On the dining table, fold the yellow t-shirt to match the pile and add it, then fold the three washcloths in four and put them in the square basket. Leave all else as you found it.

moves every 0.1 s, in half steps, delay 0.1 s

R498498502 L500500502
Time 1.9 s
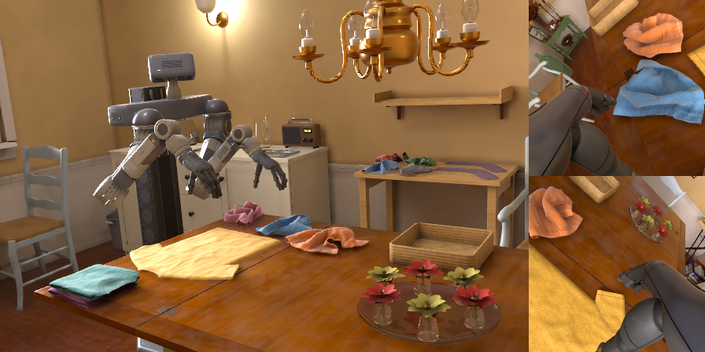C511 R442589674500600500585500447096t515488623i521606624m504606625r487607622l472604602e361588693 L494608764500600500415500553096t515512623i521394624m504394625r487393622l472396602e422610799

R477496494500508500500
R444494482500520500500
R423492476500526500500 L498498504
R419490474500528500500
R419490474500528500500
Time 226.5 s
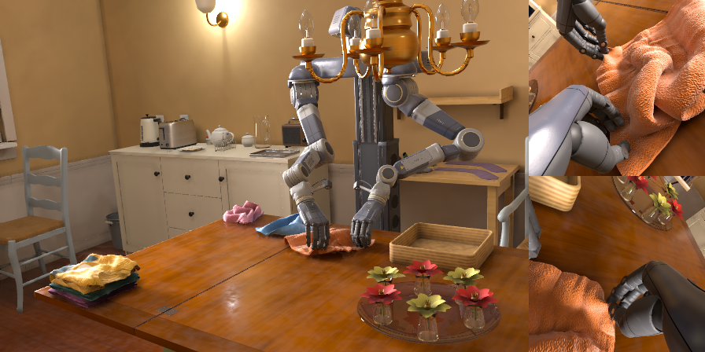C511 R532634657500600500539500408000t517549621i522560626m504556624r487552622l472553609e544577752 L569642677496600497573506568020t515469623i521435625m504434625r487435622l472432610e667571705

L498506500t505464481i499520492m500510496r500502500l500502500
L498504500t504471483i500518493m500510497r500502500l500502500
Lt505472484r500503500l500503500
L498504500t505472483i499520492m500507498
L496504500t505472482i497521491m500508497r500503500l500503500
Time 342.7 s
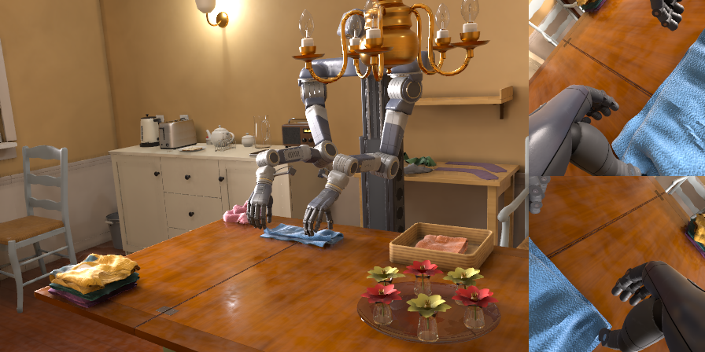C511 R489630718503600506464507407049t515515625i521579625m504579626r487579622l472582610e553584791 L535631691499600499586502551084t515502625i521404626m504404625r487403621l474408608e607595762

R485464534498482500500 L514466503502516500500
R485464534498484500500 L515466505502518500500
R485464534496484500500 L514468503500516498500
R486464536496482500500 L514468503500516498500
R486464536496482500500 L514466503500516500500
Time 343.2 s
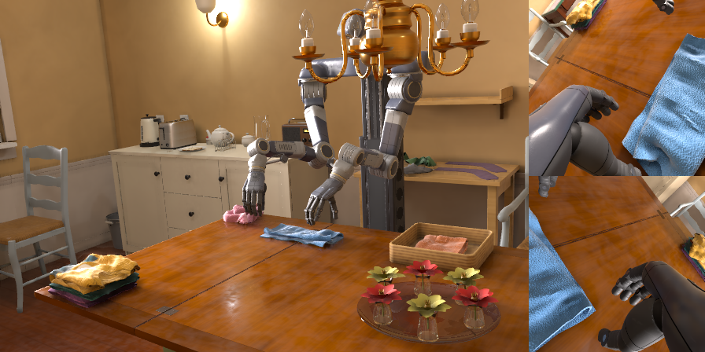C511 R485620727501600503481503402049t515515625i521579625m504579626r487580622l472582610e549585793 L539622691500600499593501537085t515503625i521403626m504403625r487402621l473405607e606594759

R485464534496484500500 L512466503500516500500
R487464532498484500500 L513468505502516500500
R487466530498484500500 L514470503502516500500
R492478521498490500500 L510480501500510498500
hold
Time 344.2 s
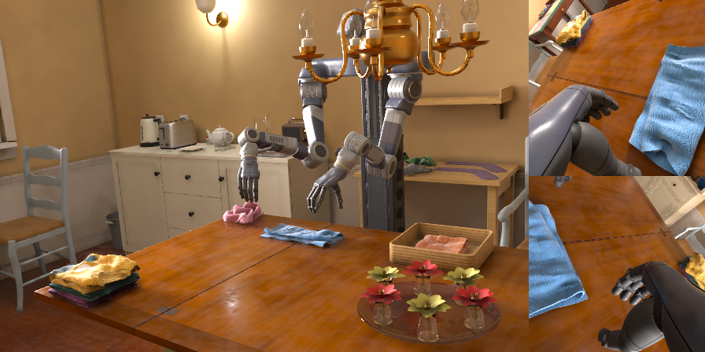C511 R481610736500600500496500400049t515515625i521579625m504579626r487580622l472582610e544584792 L542613692500600500598500522085t515503625i521403626m504403625r487402621l473405607e604592755

L490502515500516500500
L488504517500518502500
L486504520500520502500
L484506522500522500500
L484510522500524500500
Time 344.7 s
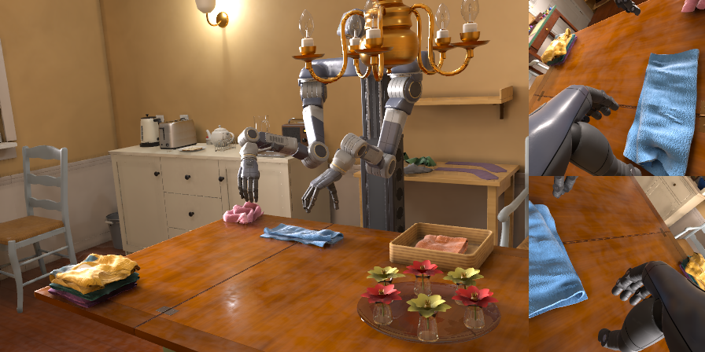C511 R481610736500600500496500400049t515515625i521579625m504579626r487580622l472582610e544584792 L539614696499600500600501505085t515503625i521403626m504403625r487402621l473405607e603592754

L482510522500526502500
L482512524500526502500
L482514524500528502500
L480516524500528502500
L480516524500526502500
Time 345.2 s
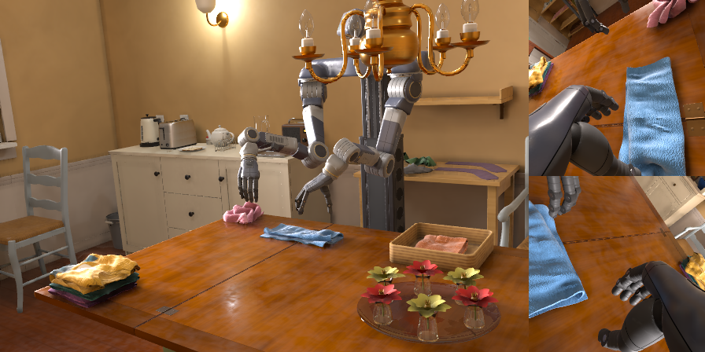C511 R481610736500600500496500400049t515515625i521579625m504579626r487580622l472582610e544584792 L533618702498600500598502479085t515503625i521403626m504403625r487402621l473405607e601591753

L480518524500526500500
L480520522500524500500
L480522522500524502500
L482524522500522502500
L482526520500520500500
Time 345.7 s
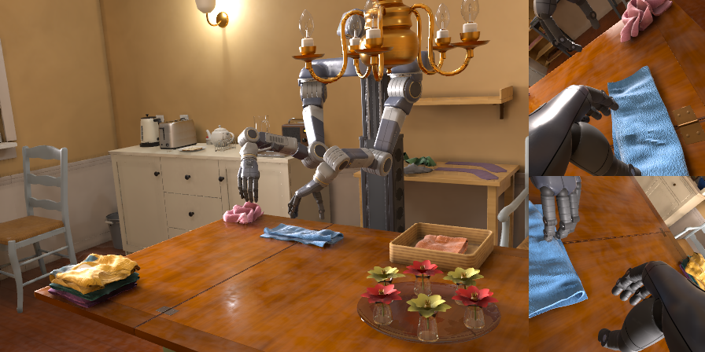C511 R481610736500600500496500400049t515515625i521579625m504579626r487580622l472582610e544584792 L527624708498600501590502456085t515503625i521403626m504403625r487402621l473405607e599589751

L484526518500520500500
L486526518500520502500
L488524515500518502500
L490520515500514500500
L491518513500512500500
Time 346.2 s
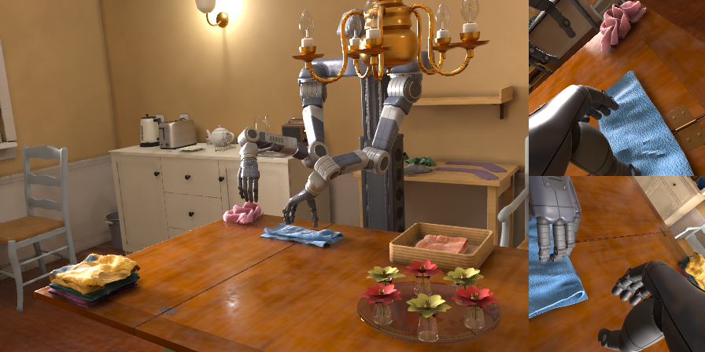C511 R481610736500600500496500400049t515515625i521579625m504579626r487580622l472582610e544584792 L523632713498600502581502441085t515503625i521403626m504403625r487402621l473405607e596586748

L495518507
L500518502
L502518502
L502518502
L502518502
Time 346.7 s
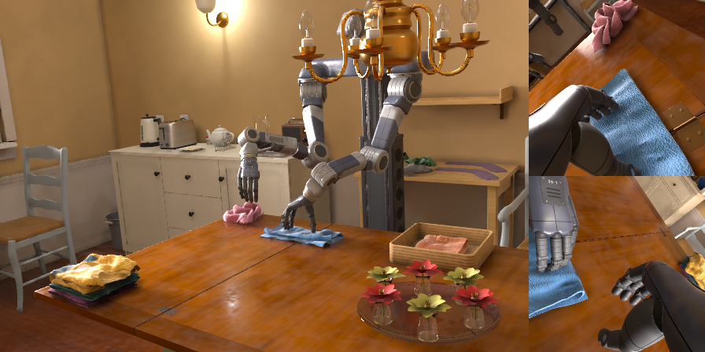C511 R481610736500600500496500400049t515515625i521579625m504579626r487580622l472582610e544585792 L521637714498600502578502438085t515503625i521403626m504403625r487402621l473405607e595586747

L502518502
L502518502
L502518502
L502512502
Lt500498500i500502500m500502500r500502500l499498499
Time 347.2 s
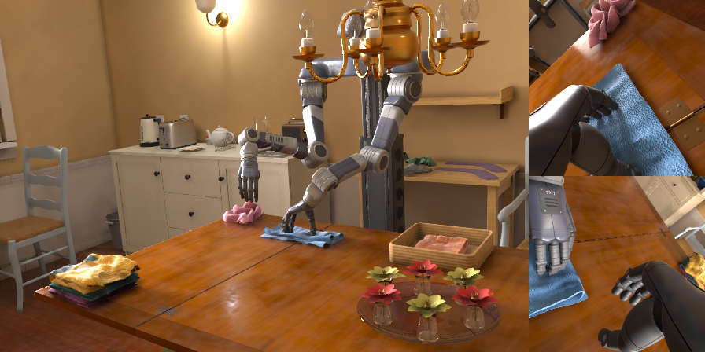C511 R481610736500600500496500400049t515515625i521579625m504579626r487580622l472582610e544584792 L521641714498600502578503438085t515504625i521403626m504403625r487402621l473405607e595585747

Lt500488501i500506501m500503500r500506500l500502501
Lt501475501i499512501m500507500
Lt501466500i499516501m500510500r500505500
Lt501469498i499515500m500509500r500504500l500501501
L502512504t501481497m500507499r500506500l500504501
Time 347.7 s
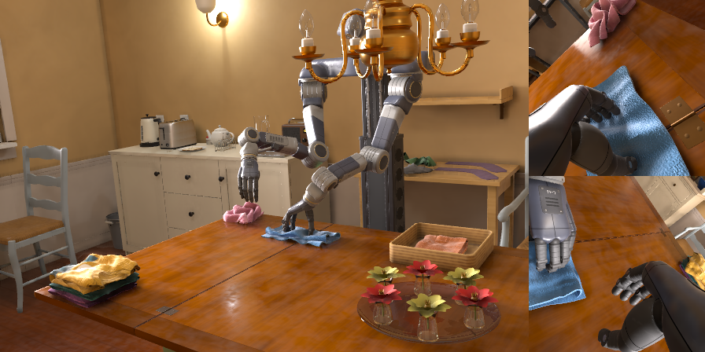C511 R481610736500600500496500400049t515515625i521579625m504579626r487580622l472582610e544584792 L521641714498600501578502438057t515485626i520415627m504411625r487409621l473408608e595585747

Lt501493498i500506499m500506500r500507500l499504501
Lt501504500i500501499m500502500r500503500
Lt500516502i501494500m500496501r500497500l500498500
Lt500523501i501489500m500492501r500493500l500495499
Lt500525501i501488500m500492501
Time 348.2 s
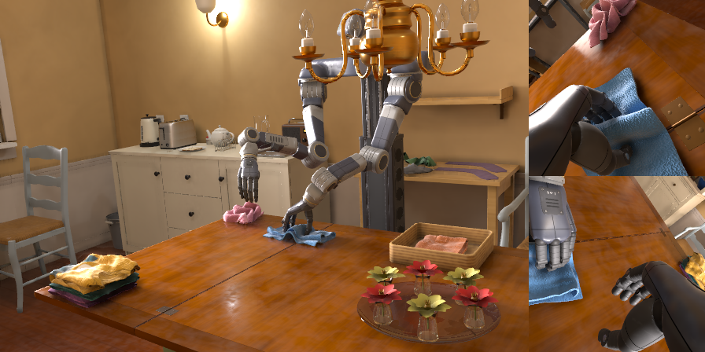C511 R481610736500600500496500400049t515515625i521579625m504579626r487580622l472582610e544584792 L521641714497600502578503438046t515477624i521417626m504415625r487412621l472410609e594585747

Lt500524499i500491499m500493500
Lt501519498i500494499
Lt501514498
Lt501505500i500499500r500503500l500501500
Lt501485502i500507501m500503501r500505500l500503501
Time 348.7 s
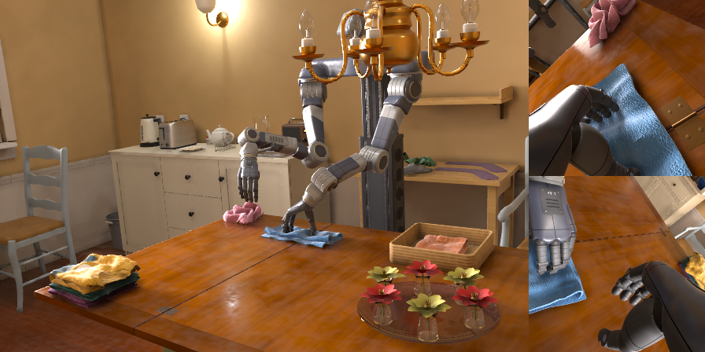C511 R481610736500600500496500400049t515515625i521579625m504579626r487580622l472582610e544584792 L521641714498600501578502438082t515504623i521406625m504407625r487408621l472408608e594585747

Lt502468500i499515501m500508500
Lt503452494i499523499m500513499
Lt503454490i499523498m500513498r500502500l500500499
Lt503469490i500521496m500515498r500509500l500508499
Lt501491497i500515497m500514499r500517500l500515499
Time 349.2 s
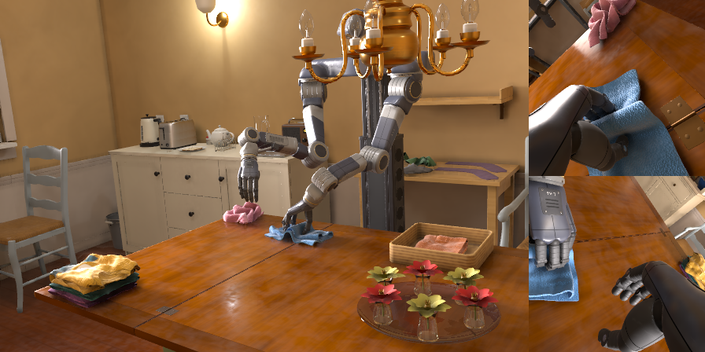C511 R481610736500600500496500400049t515515625i521579625m504579626r487580622l472582610e544584792 L521641714498600502578503438019t517458619i520427625m504421624r487414621l473414610e594585747

Lt499506503i500509498m500510500r500517500l500516499
Lt499511505i500505500m500505501r500513500l499510499
Lt499511504i500503500r500508500l500506500
Lt499509503i500501500m500500501r500504500
Lt499513503i500495501m500495501r500496501l500495502
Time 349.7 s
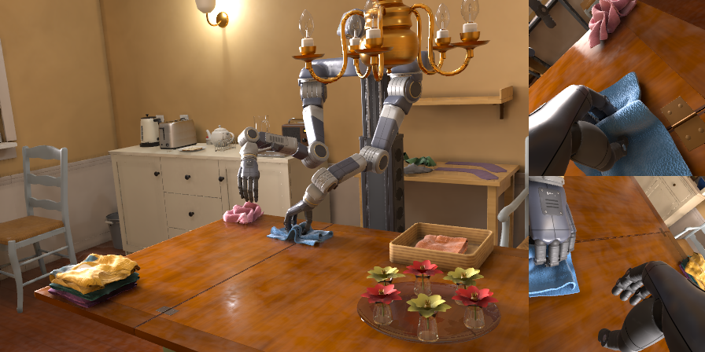C511 R481610736500600500496500400049t515515625i521579625m504579626r487580622l472582610e544584792 L521641714497600502578503438017t516464621i520433624m504432624r487434622l472432609e594585747

Lt499522504i501485502m500486502r500486501l500484501
Lt500527502i501480501m500481501r500480500l500482500
Lt500526501i501481500m500482501r501482499l500484498
Lt500524499i500486499m500487500r501487499
Lt501519499i500491499m500492500r500495499
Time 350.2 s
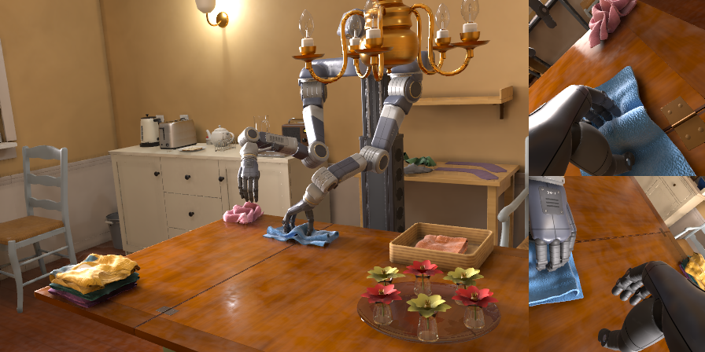C511 R481610736500600500496500400049t515515625i521579625m504579626r487580622l472582610e544584792 L521641714498600501578503438059t515487624i521414625m504413625r488413622l472411609e594585747

Lt501515499m500495500r500499500
Lt501504500i500499500m500498500r500504500l501502500
Lt501483501i500510501m500504500r500506500l501504500
Lt502464497i499520500m500510500
Lt504448489i499528498m500515499
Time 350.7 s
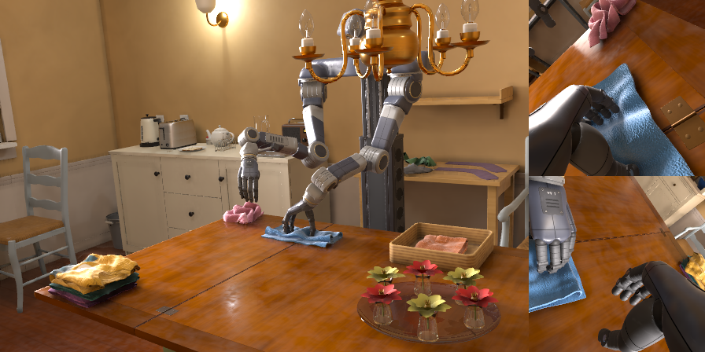C511 R481610736500600500496500400049t515515625i521579625m504579626r487580622l472582610e544584792 L521641714498600501578502438069t514495624i521412625m504410625r488414621l473413609e594585747

Lt505453485i499526496m500515498r500504500l499504500
Lt503474490i500520495m500515498r500512500l499512500
Lt501492497i500514496m500511499r500513500l500513500
Lt499505503i500506499m500503500r500506500l500506501
Lt498524508i500494502m500493502r500495500l500495501
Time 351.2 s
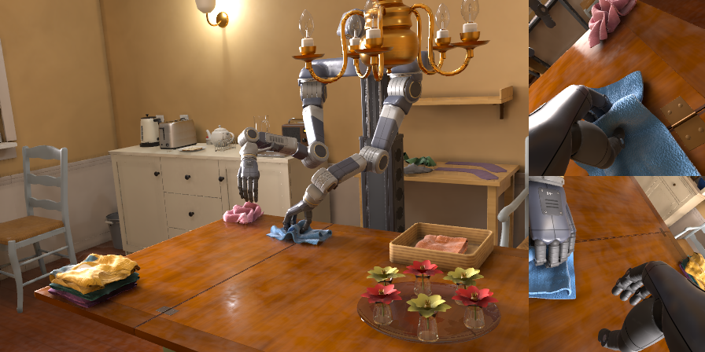C511 R481610736500600500496500400049t515515625i521579625m504579626r487580622l472582610e544584792 L521641714497600502578503438007t518453616i520432624m504429623r488427621l472425609e594585747

Lt497535508i501486502m500488502r500489500l501492500
Lt498534505i501485501m500488502r500490500l500492499
Lt499528501i501485500m500490501r500493500l500495499
Lt500522500i500490500m500494501r500498500
Lt501517500i500493500m500496501
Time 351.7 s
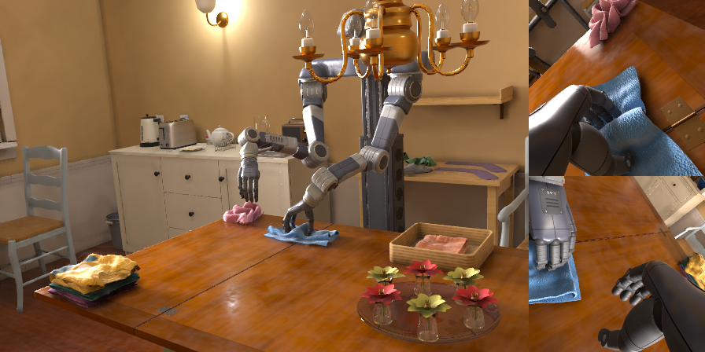C511 R481610736500600500496500400049t515515625i521579625m504579626r487580622l472582610e544584792 L521641714498600502578503438056t514488624i521417625m504417625r488416621l472416609e594585747

Lt501505500i500498500m500498500r500504500l500503500
Lt502482499i500509499m500504499r500505500l500504500
Lt503462494i499519498m500510498
Lt505447486i499527496m500514498
Lt505457485i499524495m500515498r500505500l500505500
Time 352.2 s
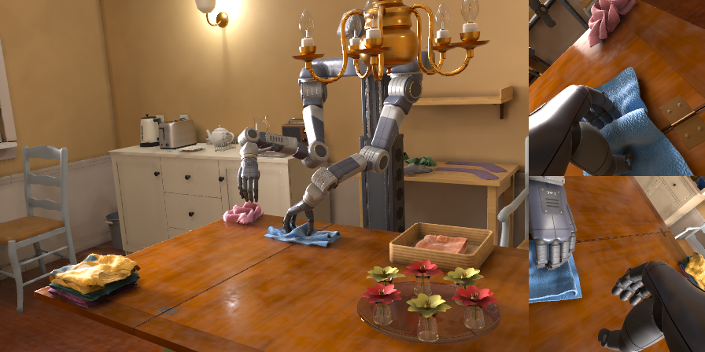C511 R481610736500600500496500400049t515515625i521579625m504579626r487580622l472582610e544584792 L521641714498600501578502438035t515473622i521425624m504421624r488420621l472419609e594585747

Lt502481493m500512499r500510500l500510500
Lt500497500i500512498m500509500r500512500l500512500
L506506501t499502502i500508499m500506500r500510500l500509500
Lt499505503i501506500m500503500r500504500l500503500
Lt499514505i501498501m500497501r500496500l500495501
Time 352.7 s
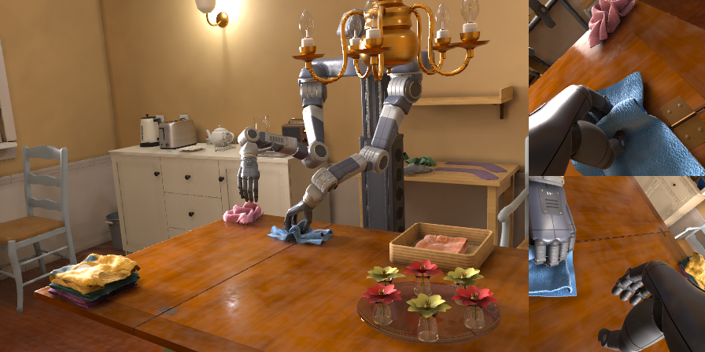C511 R481610736500600500496500400049t515515625i521579625m504579626r487580622l472582610e544584792 L521641714497600502578503438009t517457619i520434624m504432624r488433622l472432609e594585747

Lt499523505i501491501m500492501r500490500l500490500
Lt499523504i500488501m500490501r500489500l500489500
Lt499522502i500487501m500490501r500491500
Lt499519501i500490500m500493501r500496500
Lt500517501i500492500m500495501r500499500
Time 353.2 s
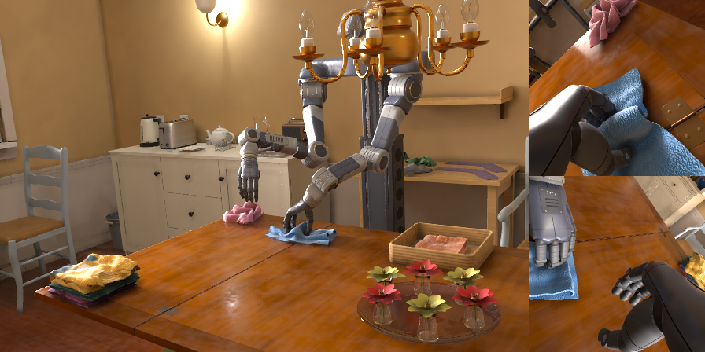C511 R481610736500600500496500400049t515515625i521579625m504579626r487580622l472582610e544584792 L521641714497600502578503438040t515478623i521424625m504423625r488422621l472420609e594585747

Lt500511501i500496500r500501500
Lt501495500i500502500m500500501r500505500l500504500
Lt502478497i500511499m500505499
Lt503462490i500519497m500510498
Lt505456483i499523495m501512497
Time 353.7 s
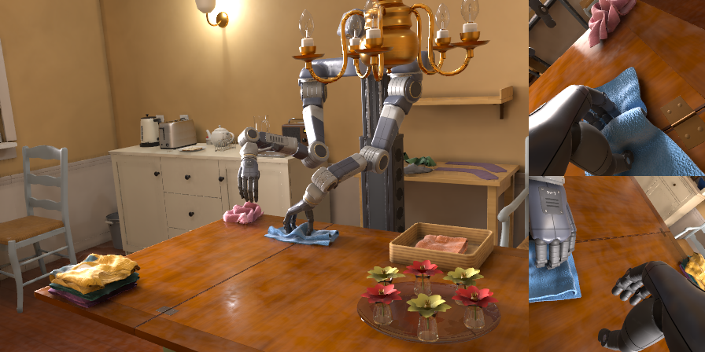C511 R481610736500600500496500400049t515515625i521579625m504579626r487580622l472582610e544584792 L521641714498600501578502438037t515476623i521425624m504423625r488425622l472423609e594585747

Lt504471488i499518496m501511498r500504500l501504500
Lt501490497i500511498m500507500r500506500l501507500
Lt501498501i500508500m500505501r500506500l500507500
Lt500501501i500506499m500503500l500505500
Lt500506503i500502500m500501501r500501500l500501500
